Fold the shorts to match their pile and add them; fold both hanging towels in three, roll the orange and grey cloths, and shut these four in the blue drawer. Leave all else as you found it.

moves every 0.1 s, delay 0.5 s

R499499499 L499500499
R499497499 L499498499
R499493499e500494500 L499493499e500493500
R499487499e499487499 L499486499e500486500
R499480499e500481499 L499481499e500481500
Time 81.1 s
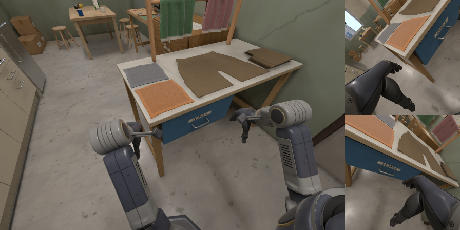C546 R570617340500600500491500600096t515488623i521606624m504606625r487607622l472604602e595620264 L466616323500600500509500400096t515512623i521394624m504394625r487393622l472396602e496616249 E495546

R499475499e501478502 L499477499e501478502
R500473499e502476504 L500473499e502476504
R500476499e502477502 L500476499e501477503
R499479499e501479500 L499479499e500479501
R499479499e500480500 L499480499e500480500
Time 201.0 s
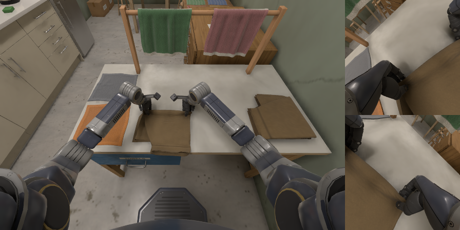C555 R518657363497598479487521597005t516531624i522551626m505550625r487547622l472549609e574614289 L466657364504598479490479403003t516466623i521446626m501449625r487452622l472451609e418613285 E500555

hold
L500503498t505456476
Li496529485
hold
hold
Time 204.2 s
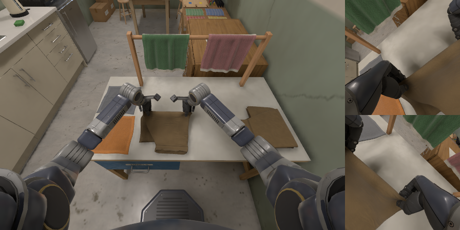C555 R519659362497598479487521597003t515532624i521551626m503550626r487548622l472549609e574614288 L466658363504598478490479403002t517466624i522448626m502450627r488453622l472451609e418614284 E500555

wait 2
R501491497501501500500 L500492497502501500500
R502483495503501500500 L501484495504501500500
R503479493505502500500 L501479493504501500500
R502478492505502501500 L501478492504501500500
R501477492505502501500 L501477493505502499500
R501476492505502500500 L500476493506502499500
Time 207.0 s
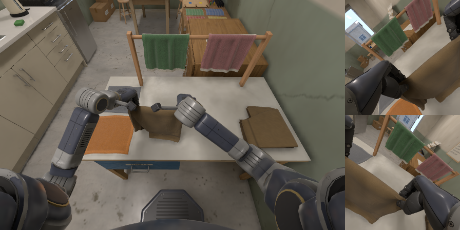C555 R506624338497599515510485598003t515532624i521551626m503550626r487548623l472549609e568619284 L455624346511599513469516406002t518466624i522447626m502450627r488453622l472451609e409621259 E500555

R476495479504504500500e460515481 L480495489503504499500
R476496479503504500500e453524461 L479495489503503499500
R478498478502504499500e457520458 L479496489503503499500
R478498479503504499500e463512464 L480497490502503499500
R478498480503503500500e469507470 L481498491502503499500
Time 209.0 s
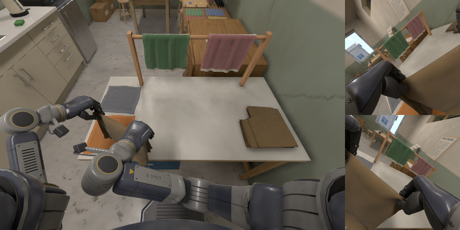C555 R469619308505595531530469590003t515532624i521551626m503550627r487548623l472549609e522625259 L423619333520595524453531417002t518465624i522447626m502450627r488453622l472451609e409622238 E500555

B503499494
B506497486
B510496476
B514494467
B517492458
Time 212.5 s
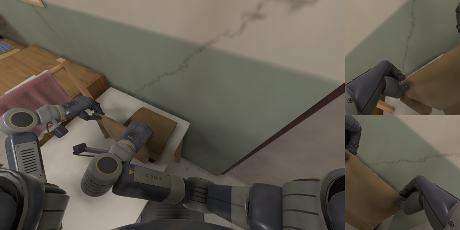C555 R469619308505595531529469590003t514532624i521550626m503550626r487548623l472549609e522625259 L423619333520595525453531417001t521465624i522447627m503451626r488453622l472451609e409622238 E500555

hold
hold
E503500
E519501
E542503
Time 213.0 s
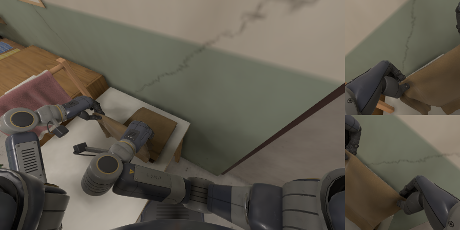C555 R469619308505595531530469590003t514532624i521550626m503550626r487548623l472549609e522625259 L423619333520595525453531417001t521465624i522447627m503451626r488453622l472451609e409622238 E500555

E557504
E551504
hold
hold
hold
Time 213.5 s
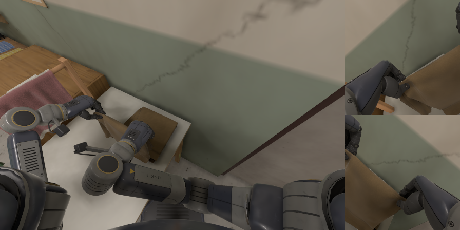C555 R472619309506595530533469589003t514532624i521550626m503550626r487548623l472549609e523625258 L427619336521595524450531419001t521465624i522447627m503451626r488453622l472451609e409622242 E502555

hold
hold
hold
hold
hold
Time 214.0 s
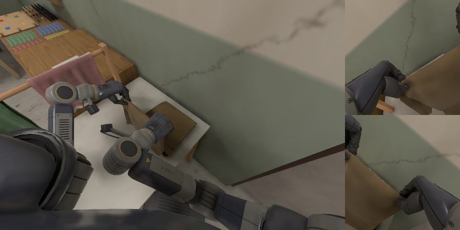C556 R489619313512595529550469581003t514532624i521550626m503550626r487548623l472549609e528624253 L450619349525595519435531431001t521465624i522447627m503451626r488453622l472451609e413622260 E514556

hold
hold
hold
hold
hold
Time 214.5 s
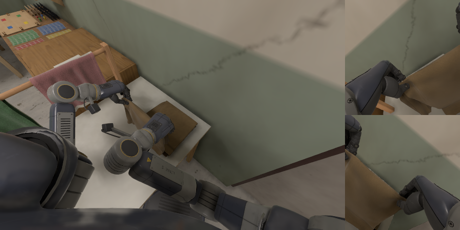C556 R489619313512595529551469581003t514532624i521550626m503550626r487548623l472549609e528624253 L450619349526595519434531431001t521465624i522447627m503451626r488453622l472451609e413622260 E514556

R504502500 L504502501
R507505502499501501500e503503495 L507506503499501501500
R509508504499502501500e502503493 L510508505
R510509505499502501500e504503493 L510509506499501501500
R511510505499502502500e506503496 L510509506499501502500
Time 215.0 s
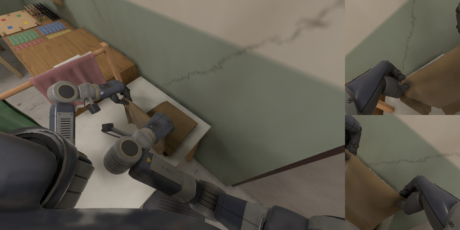C556 R489619313512595529551469581003t514532624i521550626m503550626r487548623l472549609e528624253 L450619349526595519434531431001t521465624i522447627m503451626r488453622l472451609e413622260 E514556

R511510505499502502500e506503498 L511510507498501502500
R511511506499502501500 L511511508498501502500
R512511507498502501500 L512511508499502502500
R513511509498501502500 L512511509499501502500
R513512509498500502500 L512511510498500502500
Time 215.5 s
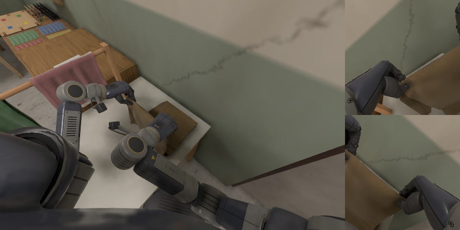C556 R493624316511596526554472579003t514532624i521550626m503550626r487548623l472549609e530626250 L455624352523596516432528432001t521465624i522447627m503451626r488453622l472451609e414622263 E514556

R513512510497500502500 L513512511498500502500
R514512512497500503500 L513512512498500502500
R514513512497500503500 L513512512498500503500
R514513512497500502500 L513512512498500503500
R515513513498500502500 L513513512498500503500
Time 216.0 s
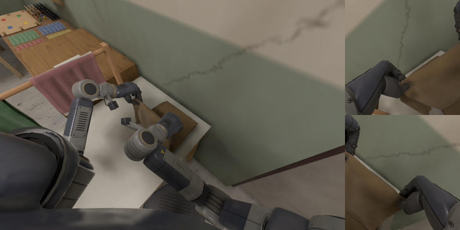C556 R499631321510597522556476580003t514532624i521550626m503550626r487548623l472549609e534628249 L461631358520597512430523432001t521465624i522447627m503451626r488453622l472451609e414621268 E514556

R514514513498500502500 L513513512498500503500
R514514512497500503500 L513513512498500503500
R514513512497500503500 L513513512498500502500
R513514512497500502500 L512513512498500502500
R513514511497500502500 L512513511498500503500e501492518
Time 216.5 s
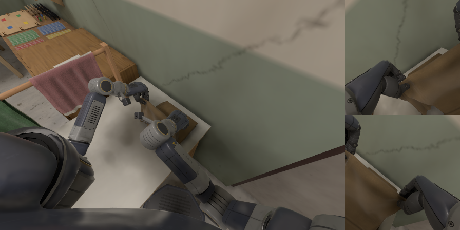C556 R505637328506598517557483581003t514532624i521550626m503550626r487548623l472549609e537629248 L467638364516598508429517432001t521465624i522447627m503451626r488453622l472451609e414619276 E514556

R513513511498499502500 L512513511498500503500
R513513510498499502500 L511513510498500502500
R512513510497500503500 L511512510498500502500
R512512509 L511511509498500502500
R511511509498500502500 L510511509499500502500
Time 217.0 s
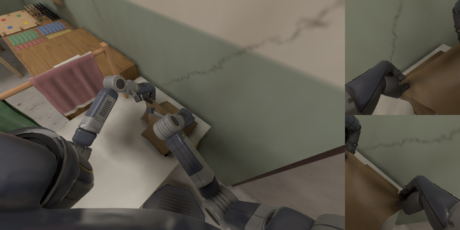C556 R512646335502599511557490581003t514532624i521550626m503550626r487548623l472549609e539629249 L474646372511599503428510431001t521465624i522447626m503451626r488453622l472451609e415616285 E514556

R510512508498500502500 L509511508499500502500
R509510508498500502500 L508510507498500502500
R509509507498500502500 L508509507498500502500
R509509506 L507509506499500502500
R508508505499500501500 L506507505
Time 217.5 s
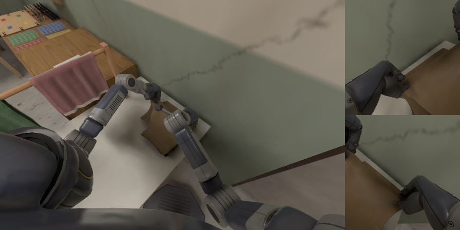C556 R517653341498600506557496582003t514532624i521550626m503550626r487548622l472549609e540629250 L479654377507600499428504431001t521465624i522447626m503451626r488453622l472451609e418613293 E514556

R505504502 L504503502500500501500
hold
R501499498
hold
hold
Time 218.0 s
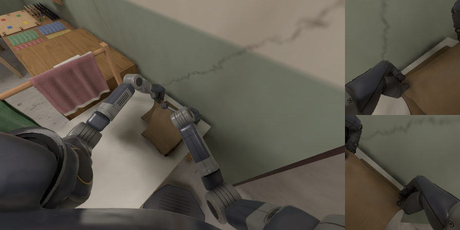C556 R521658344496600503557499582003t514532624i521550626m503550626r487548622l472549609e541629251 L482658381504600496428501431001t521465624i522447626m503451626r488453622l472451609e422612299 E514556

R504503501 L504503502
R507507504 L507507505
R509510506 L508509506
R510510507 L509510507
R510512507 L510512507
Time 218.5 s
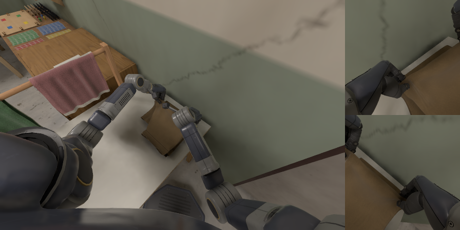C556 R521659345496600503557499582003t514532624i521550626m503550626r487548622l472549609e541629252 L483659381504600496428500431001t521465624i522447626m503451626r488453622l472451609e422611299 E514556

R511513507 L510513508
R511514508 L510513508
R511514508500500501500 L510513508
R512514509498501502500 L511514509498501502500
R512514509496501503500 L511514509496501504500
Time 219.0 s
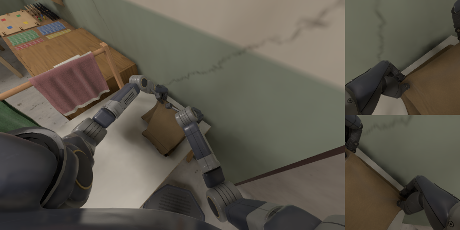C556 R525664348496600503557500582003t514532624i521550626m503550626r487548622l472549609e541628252 L487664385504600496427500431001t521465624i522447626m503451626r488453622l472451609e427610303 E514556

R511514508495501504500 L510513508496501505500
R510513507494502505500 L509512507496501505500
R509511506495502504500 L508510506496501505500
R507509504496501503500 L506508504497501504500
R505505501 L504504501
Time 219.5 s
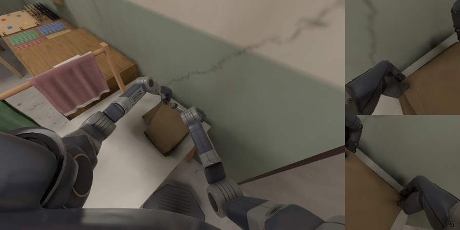C556 R530672353494600500557504582003t514532624i521550626m503550626r487548622l472549609e542627256 L492672390501600493427496432001t521465624i522447626m503451626r488453622l472451609e436607310 E514556

hold
L500500499
hold
hold
R501499499 L501499499
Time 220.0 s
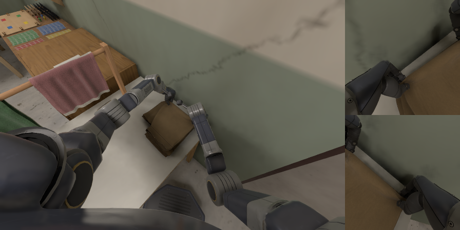C556 R533677356487599492558514580003t515532624i521550626m503550626r487548622l472549609e541625261 L495678393493599486426486434001t521465624i522447626m503451626r488453622l472451609e448601317 E514556

hold
hold
hold
R501501499t506545477 Lt501457477
R502501499t505537483i498481490m502491494r500503500l499504501 Lt499465483i497522490m502508494r499496500l499496501
R502502500t502515495i500501498m501507499r499515501l498514501 L500500499t496488495i499500498m501492498r499486501l498486501
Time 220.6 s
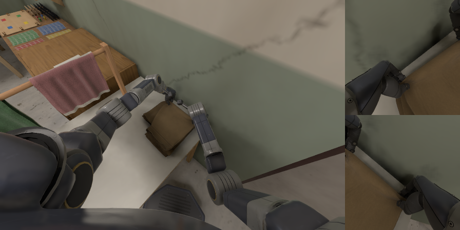C556 R533677357487599492558514580003t515532624i521550626m503550626r487548622l472549609e541625262 L496678393494599486426486434001t521465624i522447626m503451626r488453622l472451609e448601317 E514556

Rt500492500i500517500m501518499r500524501l499522501 Lt494510500i499485500m501480499r499477500l499478501
Rt500487501i500520500m500520499r501517499l501523499 Lt494515501i499482499r500481500l501479499
Rt500483501i499519499m500518499l502514499 Lt495519501i499483497m501482499r501490499l503491499
R501500499t500487500m500508500r501505498 Lt497515500i500490498m501491500r501494500l502494499
Rt500491500i500503500m500502500 Lt498511499i500498499m500496500
Ri500498500r500503500 Li500501501m500501501r500497500
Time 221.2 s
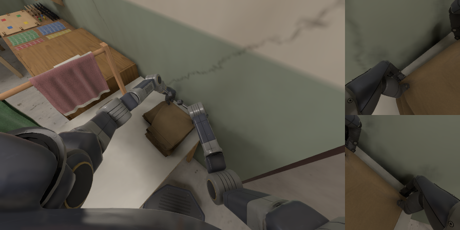C556 R534678357487599492558514580008t515535623i521557626m504558626r486561623l470561611e542625262 L496678393494599487426486434007t519464623i521441627m503442625r487441622l470439611e448601317 E514556

Rt500497500m500499500 Lt499503500i500502501
R500499499t500499500 Lt500500501m500501500
R501499500t500501500 Lt500498501
L501498499t501497501
R501499500t500502500 Lt501496500
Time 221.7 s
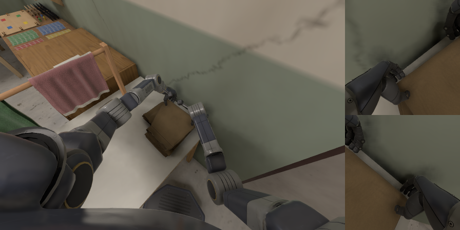C556 R534678356487599492558514580042t515517624i521574625m504573625r488573621l472575610e541625261 L495678393494599487426486434043t514485624i521426625m504427625r488428622l473426609e448601317 E514556

R501499500t500503500 L501498499t501496500
Rt500503500 Lt501496500
R502499500t500504500 L501498499t501496500
Lt501496500
Rt500503500 L501498498
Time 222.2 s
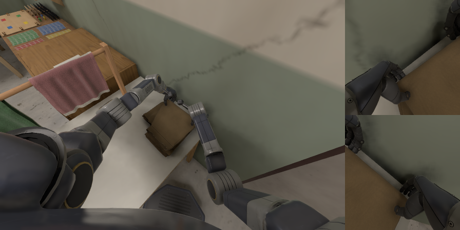C556 R534678357487599492558514580040t515517624i521572625m504573625r488573622l472575610e541625262 L496678393494599487426486434040t514483625i521427625m504428625r487427622l473426609e448601317 E514556

hold
Rt500502500
Lt500501500
hold
hold
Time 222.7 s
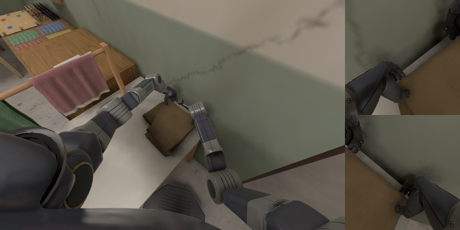C556 R535678357487599492558514580037t515521624i521572625m504573625r488573622l472575610e542625262 L496677394494599487426486434035t515478625i521427625m504428625r487427622l473425609e449600317 E514556

hold
L501499498
R501500499
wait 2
R501499499
L500498497
R500491498 L500490497
R499481496 L499481496
R498474494t499500500 L498474495
R498470492t500499500 L497471492
R497469489502498498500 L496469490502499499500
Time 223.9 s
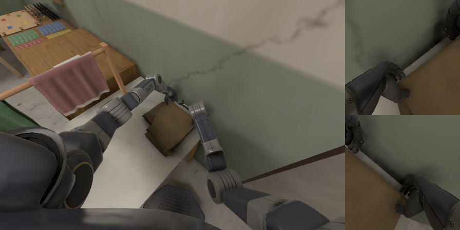C556 R535678357487599492558514580036t515522624i521572625m504573625r488573622l472575610e542625262 L496677394494599487426486434036t515479624i521427625m504428625r487427622l473425609e448601317 E514556

R497469486505495496500 L496469487505498497500
R497469482508493495500 L496469481508497495500e469513480
R497469478509492494500 L496469477509497493500
R498471474508492493500 L496471473508497493500
R499473471508493493500 L496473470508497494500
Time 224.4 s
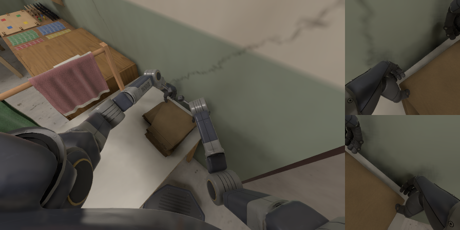C556 R534666355488599493558513580035t515522624i521572625m504573625r488573622l472575610e541625260 L495666391494599487426487434036t515479624i521427625m504428625r487427622l473425609e438602314 E514556

R499477470508493494500 L496475468508497495500
R500480470507493494500 L496478468507497495500
R500483471506494495500 L497482470506498495500e494517467
R500486474505495496500 L497486473505498496500e497514470
R500492484503497498500 L499491482503499498500e500509481
